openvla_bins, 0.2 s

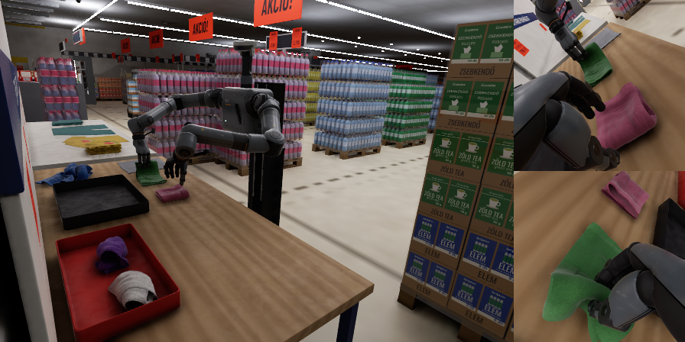R -612 -37 1639, -15 88 46, 51 47 -72, 9, tips 17 38 122, 25 62 124, 6 63 124, -14 59 121. L -338 31 1287, -14 90 42, 58 42 -70, 55, tips 17 -11 123, 27 -82 125, 6 -83 125, -16 -83 121. Base. Camera 537, 4 -96 -29

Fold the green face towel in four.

132 124 120 142 126 138 0 128 128 128 128 128 128 128 128 128 128 128 128 128 128 128 128 128 128 145 128 128 128 128 128 128 128 128 128 128 128 128 128 128 128
